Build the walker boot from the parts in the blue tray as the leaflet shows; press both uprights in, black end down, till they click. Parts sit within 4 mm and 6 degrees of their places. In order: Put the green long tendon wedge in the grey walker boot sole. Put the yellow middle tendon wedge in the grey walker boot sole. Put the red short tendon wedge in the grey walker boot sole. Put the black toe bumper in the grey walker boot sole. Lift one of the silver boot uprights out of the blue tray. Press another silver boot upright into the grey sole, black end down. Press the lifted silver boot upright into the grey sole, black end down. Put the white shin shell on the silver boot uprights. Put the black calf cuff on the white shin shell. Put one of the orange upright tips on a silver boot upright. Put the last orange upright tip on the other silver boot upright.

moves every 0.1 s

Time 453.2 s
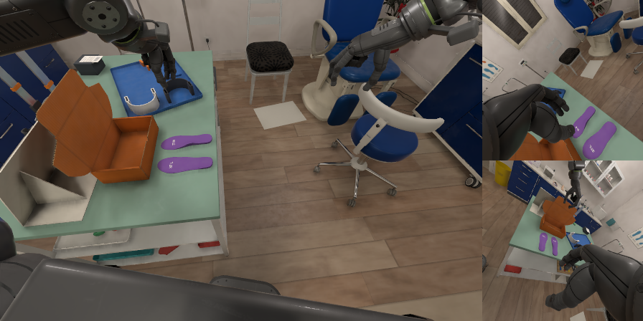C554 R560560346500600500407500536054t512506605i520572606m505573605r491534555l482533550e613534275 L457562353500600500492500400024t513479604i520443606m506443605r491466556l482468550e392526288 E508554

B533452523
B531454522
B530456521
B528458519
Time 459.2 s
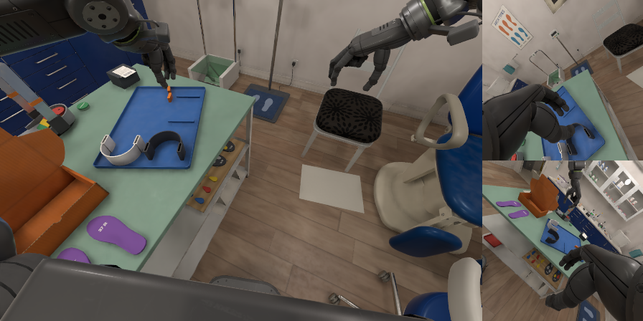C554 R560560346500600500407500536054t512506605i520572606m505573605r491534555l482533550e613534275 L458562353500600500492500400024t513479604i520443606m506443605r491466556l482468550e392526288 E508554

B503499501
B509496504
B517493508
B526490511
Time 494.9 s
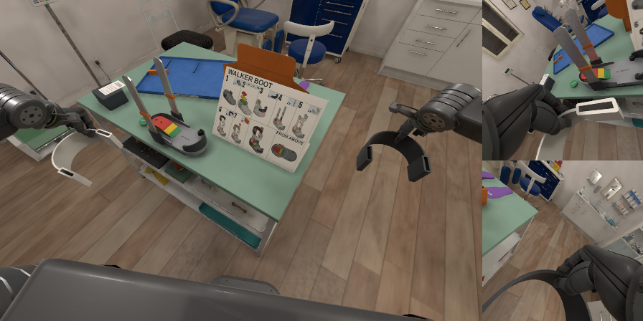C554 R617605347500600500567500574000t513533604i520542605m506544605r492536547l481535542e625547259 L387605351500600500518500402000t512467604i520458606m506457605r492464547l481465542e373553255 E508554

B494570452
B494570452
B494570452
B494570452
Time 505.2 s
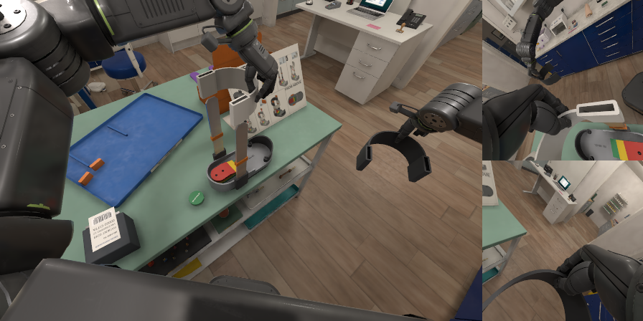C554 R616605347500600500567500574000t513533604i520542606m506544605r492536547l481535542e625547257 L510572350491599505405490529000t512468604i520458605m506457605r492464547l481465542e431531315 E508554

L501510497500503498500
L500509498
L499509498
L499507499
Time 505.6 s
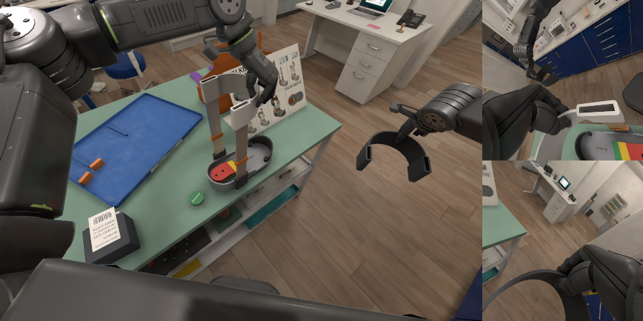C554 R616605347500600500567500574000t513533604i520542606m506544605r492536547l481535542e625547257 L511575350493600505405491531000t512468604i520458605m506457605r492464547l481465542e431533316 E508554

hold
hold
hold
hold
L498509498
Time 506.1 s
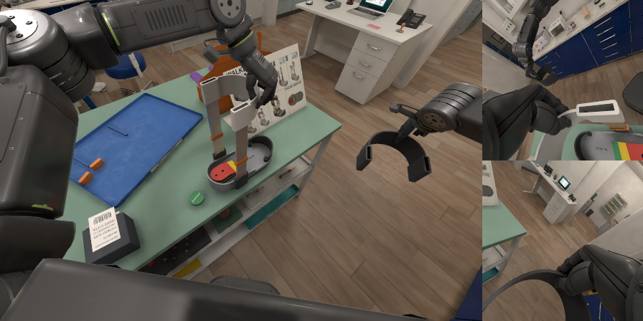C554 R616605347500600500567500574000t513533604i520542606m506544605r492536547l481535542e625547257 L511576350493600505405491531000t512468604i520458605m506457605r492464547l481465542e431534316 E508554

L498520498
L498531499e500514503
L499537499501499500500e500515503
L499540499e499516502
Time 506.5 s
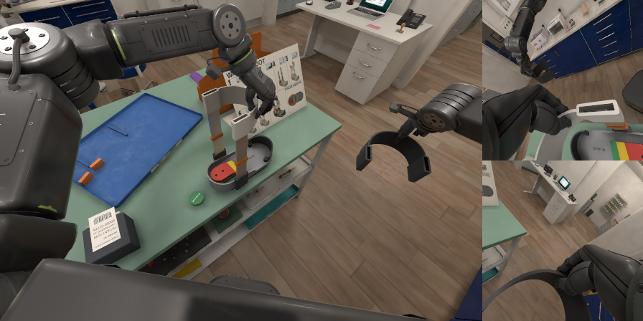C554 R616605347500600500567500574000t513533604i520542606m506544605r492536547l481535542e625547257 L511586350493600505405491531000t512468604i520458605m506457605r492464547l481465542e430537316 E508554

L499541499e501519503
L498541499e502520503
L499541498e503522503
L499541499e503520502
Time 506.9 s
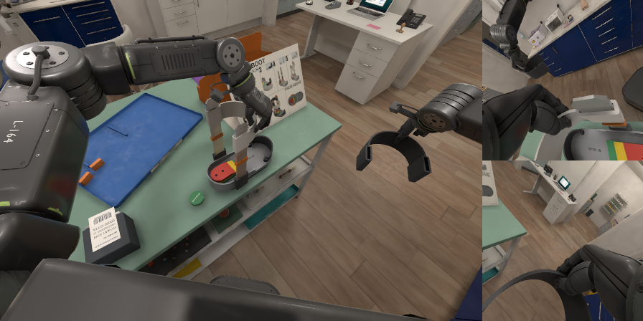C554 R616605347500600500567500574000t513533604i520542606m506544605r492536547l481535542e625547257 L511599350492600505405491530000t512468604i520458605m506457605r492464547l481465542e430543317 E508554

L499540499
L498535499
L498528499501499500500
L498517498
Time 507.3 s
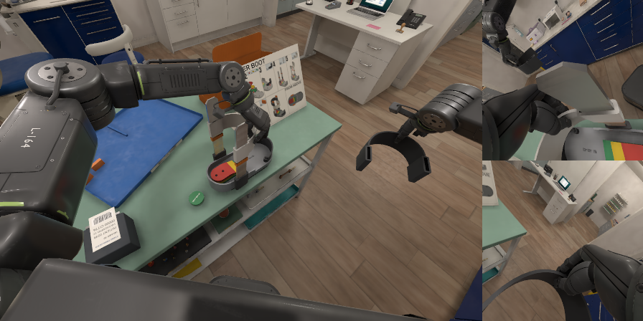C554 R616605347500600500567500574000t513533604i520542606m506544605r492536547l481535542e625547257 L510611350492600505405491530000t512468604i520458605m506457605r492464547l481465542e431549318 E508554

L498509498
hold
Rt507535478i494481489m498488493
hold
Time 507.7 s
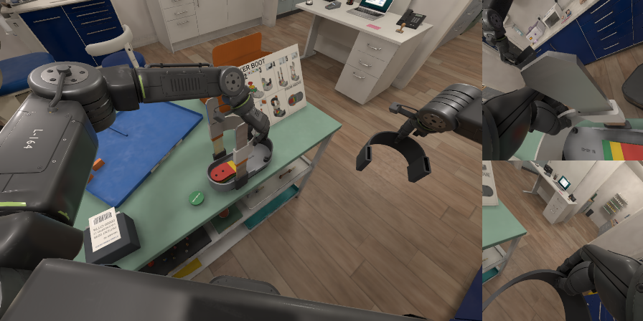C554 R616605347500600500567500574000t513533604i520542605m506544605r492536547l481535542e625547257 L510612350492600506405491529000t512468604i520458605m506457605r492464547l481465542e431551318 E508554

Lt509464478
Lt507472485i495516492m498511493
L499499499t502490497i498505498m499504498
L499498499t499500500i500499500m499500500
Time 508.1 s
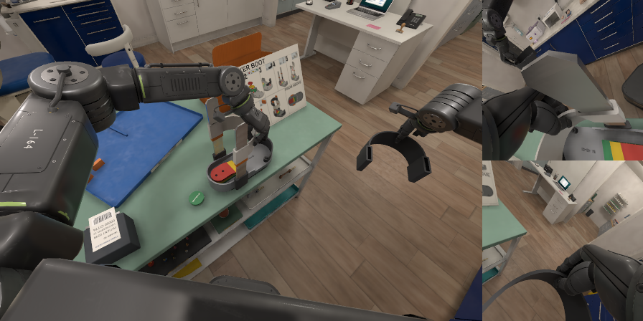C554 R616605347500600500567500574000t513533604i520542605m505544605r492536547l481535542e625547257 L510612350492600506405491529000t512469605i520458606m506456605r492464547l481465542e431551318 E508554

Lt499501500i500499500m499499500
Lt500501500i500498500m500498500
Lt500501500i500498500m500498500
Lt501504500i500493500m500494500r500501501l500500501
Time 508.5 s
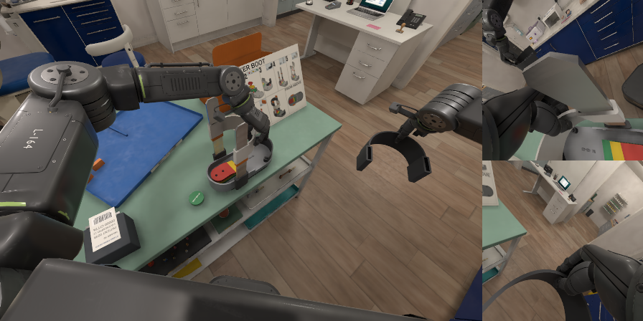C554 R616605347500600500567500574000t513533604i520542605m505544605r492536547l481535542e625547257 L510612350492600506405491529004t512471605i520455606m506454605r492464547l481465542e431550318 E508554

Lt501510499i500488500m500489500l501502502
L499497498t501508500r500502505l500501503
L499487498t500504500r500501504l501501505
L498474499
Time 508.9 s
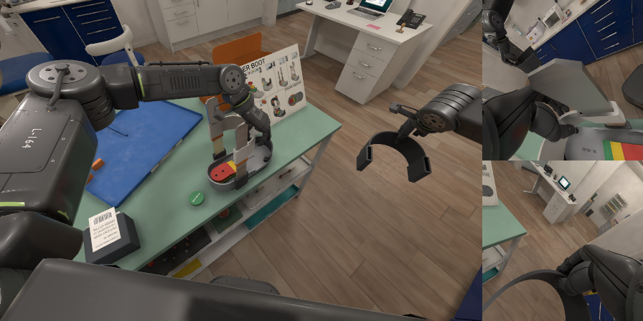C554 R616605347500600500567500574000t513533604i520542605m505544605r492536547l481535542e625547257 L511610350492600506405491529022t513479605i520444606m506444605r492466551l482467547e431550318 E508554

L498461499r500500502e499480499
L498451499l500501502e499474498
L494438499r500500502l500500501
L487432499499498500500l500500501
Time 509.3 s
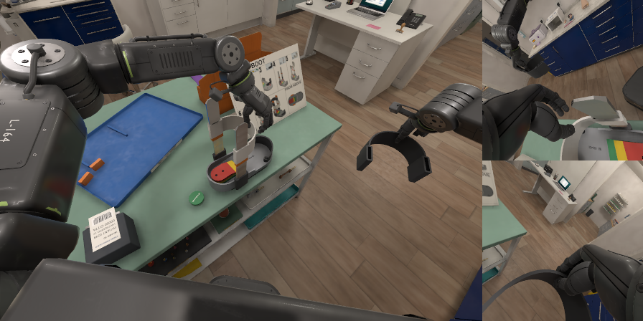C554 R616605347500600500567500574000t513533604i520542605m505544605r492536547l481535542e625547257 L510594350493600506405491529022t512478605i520443606m506443605r492466553l482467549e430542317 E508554

L468442501499486499500r500500502l500500501
L448460503499472499500e452476478
L430478504499461499500e436482468
L419490505499456498500e432489461
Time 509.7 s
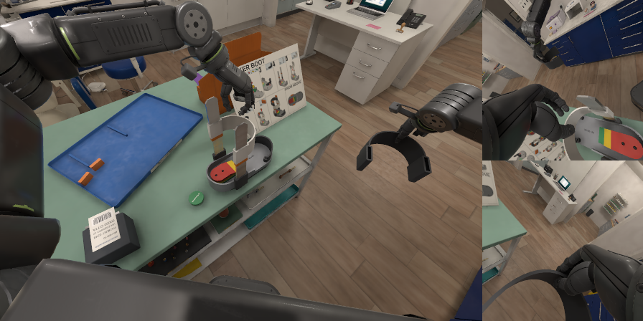C554 R616605347500600500567500574000t513533604i520542605m505544605r492536547l481535542e625547257 L494581351492600503400492500022t512478605i520443606m506443605r492466555l482467550e416534311 E508554

L414496505499455498500e433495455
L413499505499454498500e439500452
L413499505500454498500e445504450
L413499506500454499500e452509451
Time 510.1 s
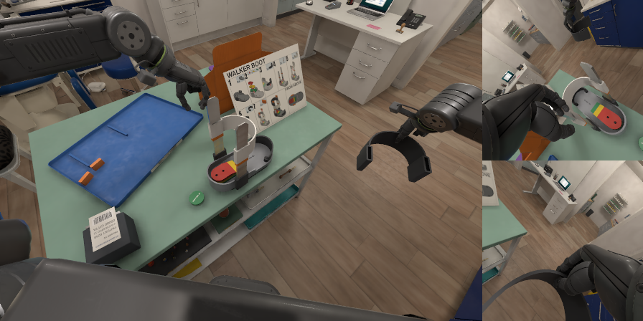C554 R617605347500600500567500574000t513533604i520542605m505544605r492536547l481535542e625547258 L467581353494600499413494451022t512478605i520443606m506443605r492466555l482467550e395533295 E508554

L413499506500454499500e458511451
L412500506500454499500
L412500506501454499500
L412500506501453500500
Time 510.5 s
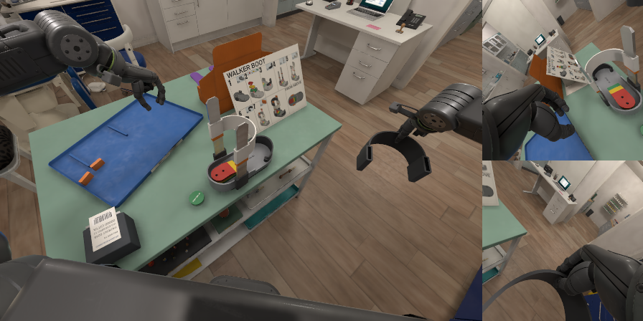C554 R617605347500600500567500574000t513533604i520542605m505544605r492536547l481535542e625547258 L439581356497600497447496415022t512478605i520443606m506443605r492466555l482467550e383538280 E508554

L411500506501453500500
L411500506501453500500
L411500506501453501500
L411499506501453501500
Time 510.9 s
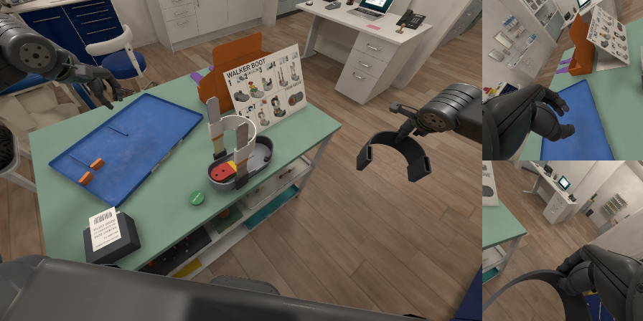C554 R617605347500600500567500574000t513533604i520542605m505544605r492536547l481535542e625547258 L411581358500600497496497400022t512478605i520443606m506443605r492466555l482467550e377544269 E508554

L411500506501453501500
L411500505501453501500
L412500505501453502500
L413500505501453502500e504494508
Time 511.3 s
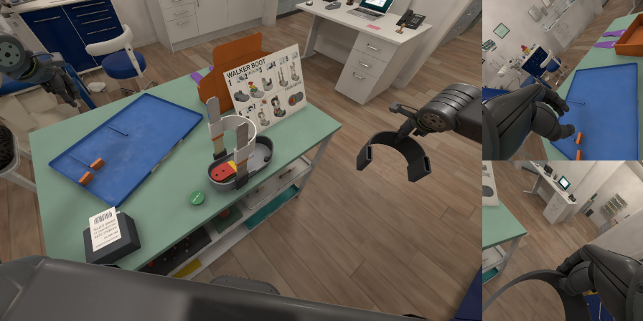C554 R617605347500600500567500574000t513533604i520542605m505544605r492536547l481535542e625547258 L383581360502600498546498411022t512478605i520443606m506443605r492466555l482467550e376546266 E508554

L417505505501453502500e506490515
L423511505501454502500
L433525504501461503500
L444540503501469503500
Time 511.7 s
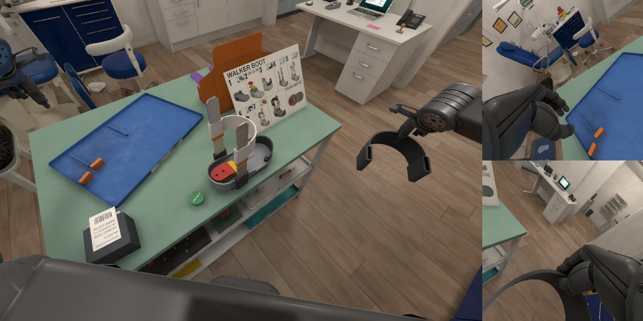C554 R617605347500600500567500574000t513533604i520542605m505544605r492536547l481535542e625547258 L359586362502600500582498442022t512478605i520443606m506443605r492466555l482467550e378544270 E508554

L460558502500481503500
Ri493480489m499488494 L474571501500490502500
L486577500
L494575499
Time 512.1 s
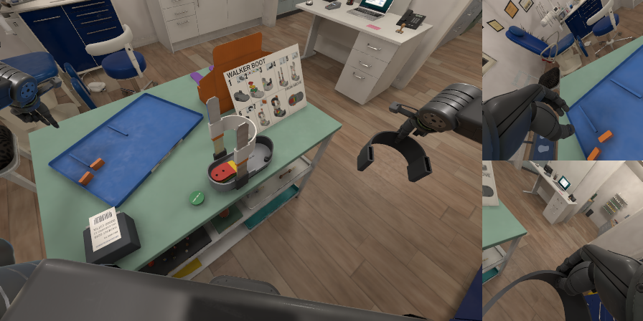C554 R617605347500600500567500574000t513533604i521542605m506545605r492536547l481535542e625547258 L351608362501600500588499453022t512478605i520443606m506443605r492466555l482467550e380547276 E508554

L499562499
Rt508534479m498487493 L501547499
L501528499
L501514499
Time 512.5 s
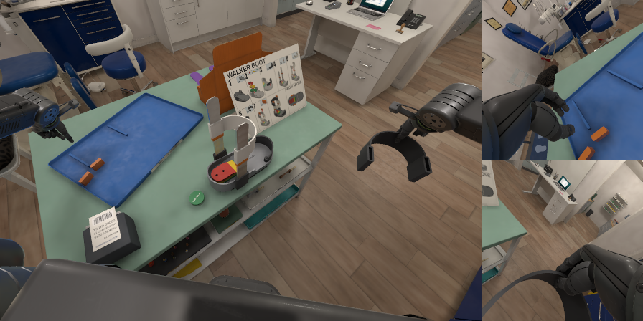C554 R617605347500600500567500574000t513533604i521542605m506544605r492536547l481535542e625547258 L350623362500600500588500453022t512478605i520443606m506443605r492466555l482467550e382551280 E508554

hold
hold
hold
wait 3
L502499498
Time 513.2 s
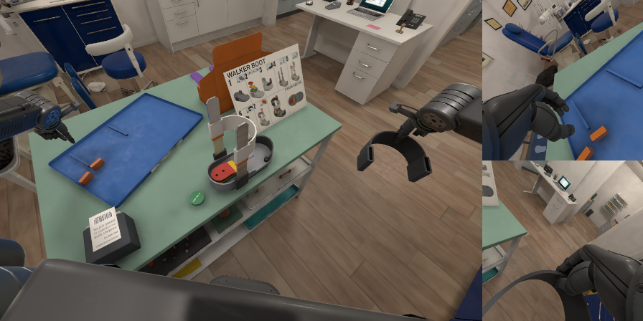C554 R617605347500600500567500574000t513533604i521542605m506544605r492536547l481535542e625547258 L351624362500600500588500453022t512478605i520443606m506443605r492466555l482467550e382551281 E508554

L503499498
hold
hold
L501499499
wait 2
R500500498 L500500499
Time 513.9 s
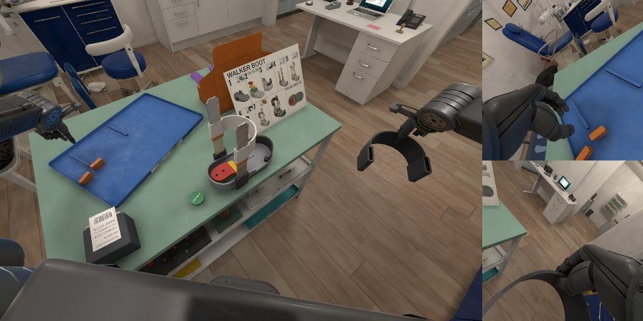C554 R617605347500600500567500574000t513533604i521542605m506544605r492536547l481535542e625547258 L351624362500600500588500453022t512478605i520443606m506443605r492466555l482467550e382551281 E508554

R500506498e499506502 L500505499e501508501
R500514499t509534479m498486492e499515502 L500514499e501517501
R501524499e499525502 L501523499e501526501
R501530499e499531502 L501530499e501531502
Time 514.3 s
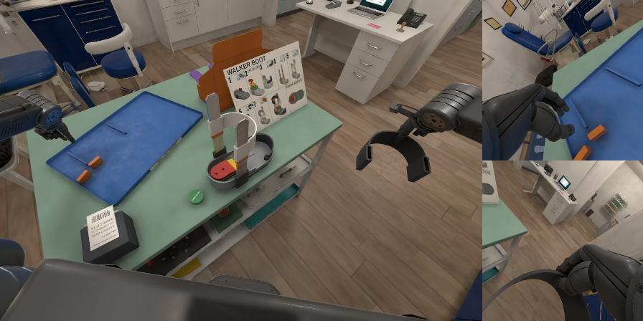C554 R617605347500600500567500574000t513533604i521542605m505544605r492536547l481535542e625547258 L351624362500600500588500453022t512478605i520443606m506443605r492466555l482467550e382551281 E508554

R500534499m499488494e499533502 L501533499e501533502
R500532499e499533502 L500532499e501533502
R500526499e500529501 L500526498e500529501
R500516498t507535479m496486492 L500517498e500520501
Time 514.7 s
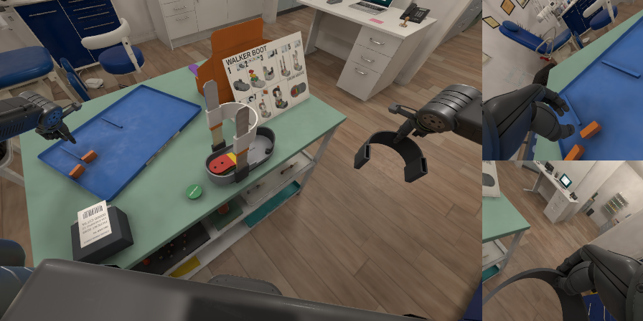C554 R617605347500600500567500574000t514533604i521543606m508544605r492536547l481535542e625547258 L351624362500600500588500453022t512478605i520443606m506443605r492466555l482467550e382552281 E508554

hold
hold
hold
Rm498488493
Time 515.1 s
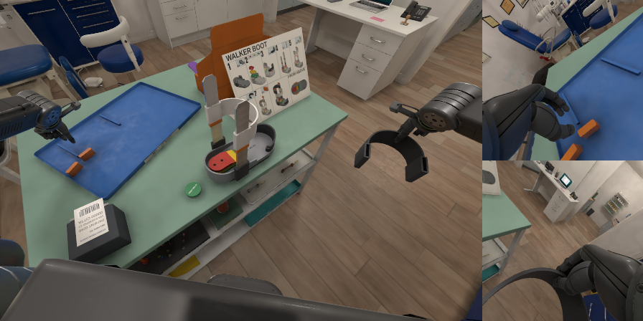C554 R617604347500600500567500574000t514533604i521543606m506544605r492536547l481535542e625547258 L351624362500600500588500453022t512478605i520443606m506443605r492466555l482467550e382551281 E508554

hold
hold
L501509499t500503500i500497500m499497500
L502519500
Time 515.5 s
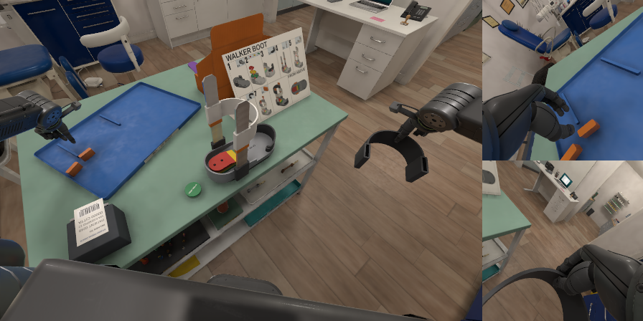C554 R617605347500600500567500574000t514533604i521543606m505544605r492536547l481535542e625547258 L351624362500600500588500453023t512479605i520443606m506443605r492466555l482467550e382552281 E508554

L503526500
L502526500m500499500
L502518499
hold
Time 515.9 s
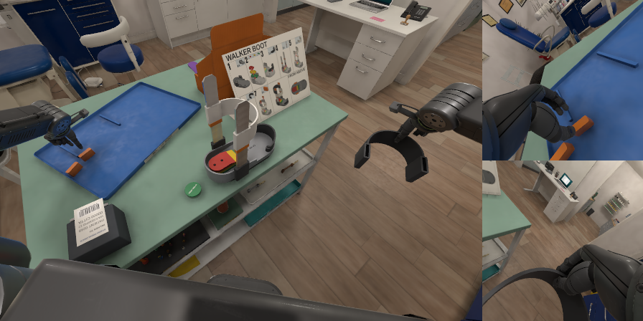C554 R617605347500600500567500574000t514533604i521543606m505544605r492536547l481535542e625547258 L352632363500600500588500453028t512481605i520440606m505440605r492466555l482467550e384555284 E508554

L501503498
hold
hold
hold
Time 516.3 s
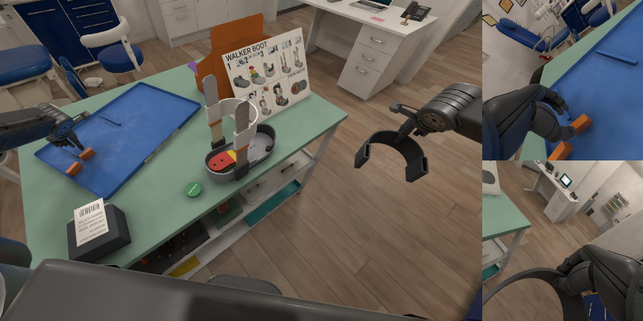C554 R617605347500600500567500574000t514533604i521543606m505544605r492536547l481535542e625547258 L352633363500600500588500453028t512481605i520440606m505440605r492466555l482467550e384555284 E508554

L500511499
L500523499501499501500
L499530499
L500530499
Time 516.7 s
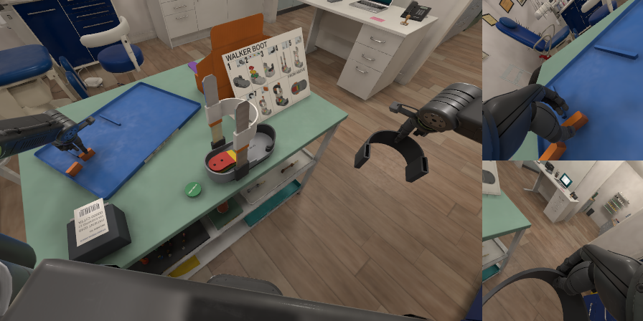C554 R617605347500600500567500574000t514533604i521543606m505544605r492536547l481535542e625547258 L352640363499600500589501454028t512481605i520440606m505440605r492466555l482467550e386557286 E508554

Rt506535479i492479488 L500521498500500500500
hold
L500504498
hold
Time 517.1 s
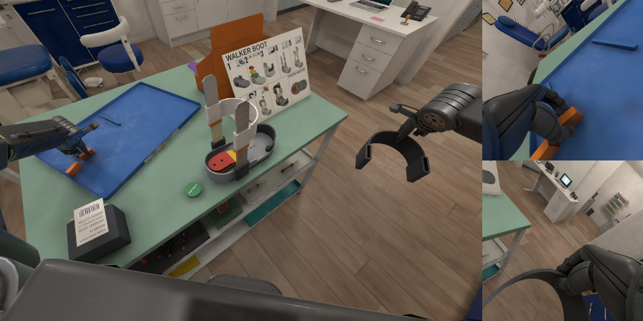C554 R617605347500600500567500574000t513533604i521542605m505544605r492536547l481535542e625547258 L351644362500600500589500453028t512481605i520440606m505440605r492466555l482467550e388560288 E508554

hold
hold
R490495499500495500500 Lt500496500i500504500m500503500
R478488499499489501500 Lt500494500i500507500m500505500
R461480499499482501500 Lt500494500m500505500
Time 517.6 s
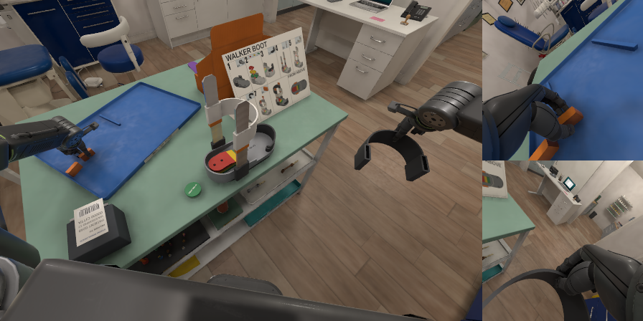C554 R613603347500600500562500578000t513533604i521542605m505544605r492536547l481535542e625547257 L351644362500600500589500453020t512477605i520445606m505444606r492466555l482467550e388561288 E508554

R447473499499475501500e497490506 Lt500495500i500507500m500506500
R437468499499470501500e495485509 Lt500495500i500507500m500506500
R431465500498467501500 Lt500495500i500507500m500506500
R427463500498466501500 Lt500499499i500502499m500506499
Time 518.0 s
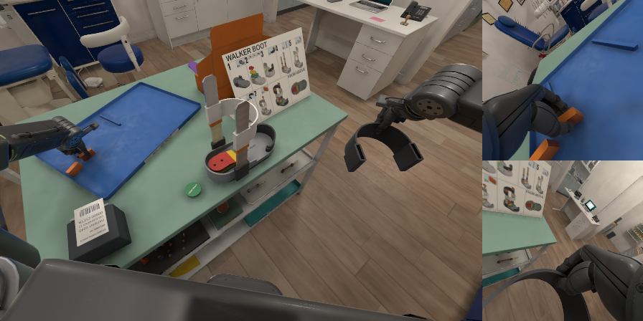C554 R593593347500600498535502594000t513533604i521542605m505544605r492536547l481535542e624543259 L351644363500600500589500453011t512474605i521451607m505450606r492466555l482467550e388561289 E508554

R426463499497465501500 L501499499t501493498i499505498m500502499
R425463499497465501500 Lt502485495i498508497m500505497r500500499l500500498
R425463499497465501500 Lt503477492i498511496m500507496r500500497l501500498
R425462499498464501500e479481530 Lt503477491m499509495
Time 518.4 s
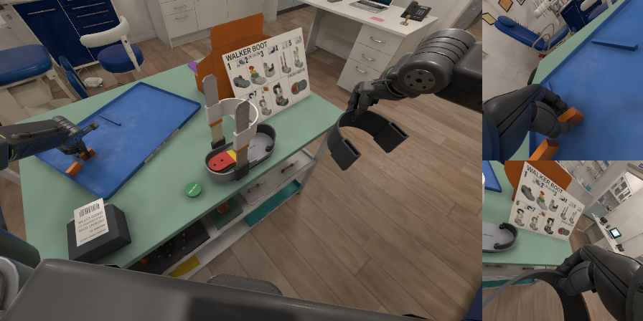C554 R570582347501600495497505600000t513533604i521542605m505544605r492536547l481535542e620539266 L352644363500600500589500453009t512473605i521452606m506450605r492466553l482467548e388561288 E508554

R425462499498464501500e475480532 L500497499i497512495l501499498
R425462498498464501500e471480534 L501488498r500500498
R425462499498465500500e466481536 L504476497500501500500r500500498l500500498
R425462498498465500500e461483538 L515464494500509500500m500509496r500500498l500500498
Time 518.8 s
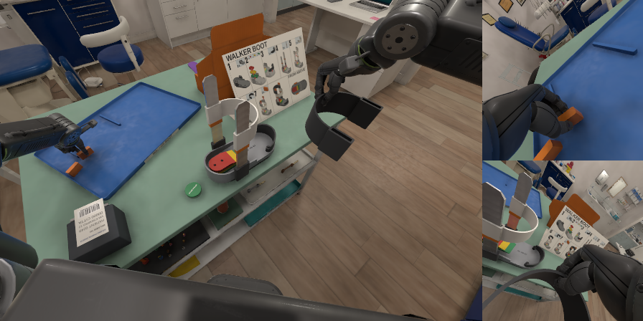C554 R546570347503600494460507591000t513533604i521542605m505544605r492536547l481535542e612532277 L352641362500600500588501453009t512472604i520451606m504450605r492466551l482467546e387559287 E508554

R425462498498465500500e456483538 L527456489500519500500
R425462498498465500500 L541451484500530500500r500500498l500500498
R426463498499465500500 L551448481500537500500
R426463498499464499500e440485534 L557447480500540499500
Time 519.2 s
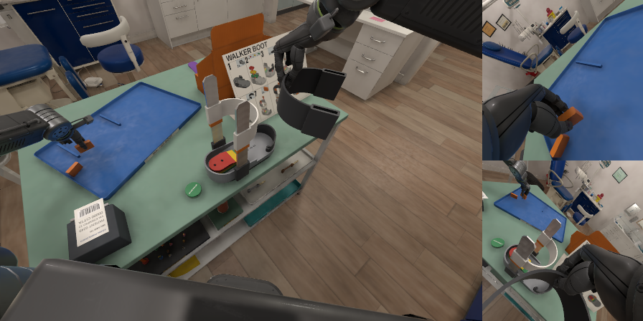C554 R522558347507600493428509569000t513533604i521542605m505544605r492536547l481535542e597527289 L365626358499600500569501428009t512472604i520451606m505450605r492466549l482467544e379552273 E508554

R427464498499465499500e435479528 L559447479500541499500r500499499l500499499
R430466498499467499500e432473521 L556450480500540499500
R436469497499470499500e433472513 L551454481500537499500
R449474497500476499500e442478508 L541463485500530499500
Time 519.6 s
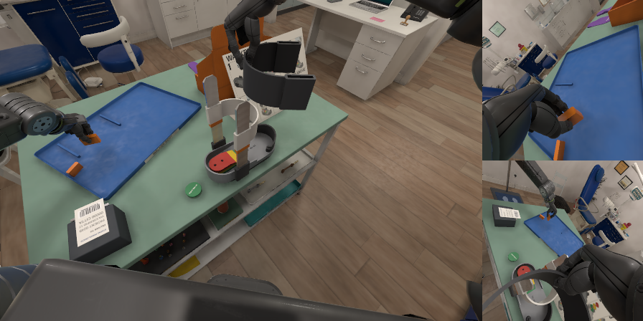C554 R500548347511599495409512539000t513533604i521542605m505544605r492536547l481535542e577520296 L382611352499600500534501406009t512472604i520451606m505450605r492465548l482466543e375552258 E508554

R462480497501482500500e454485504 L532472488500523499500t502479492r499499499l500499499
R478488498501489500500e471492502 L520482492500514500500
R490494499t508534479i492478487
R498497499
